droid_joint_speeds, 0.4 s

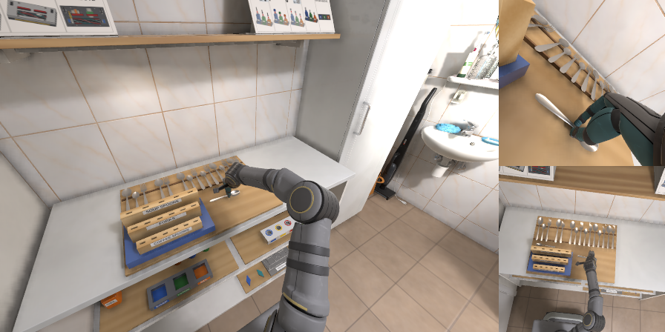R joints 55 49 57 88 -68 34 38, 608 -125 25, 1 0 -100, 98 -18 1, 0, tips 13 31 105, 14 47 106, 5 37 60. Torso joints 450. Base. Head -30 35. Camera 16 114 620, 71 -41 -58, -50 -86 0

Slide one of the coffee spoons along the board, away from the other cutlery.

[0.34, -0.26, -0.01, 0.43, -0.17, -0.38, 0.21, 1.00, 0.000, 0.000, 0.000, 0.000, 0.000, 0.000, 0.000, 0.000, 0.000, -0.001, 0.000, 0.000, 0.000, 0.00, 0.00]
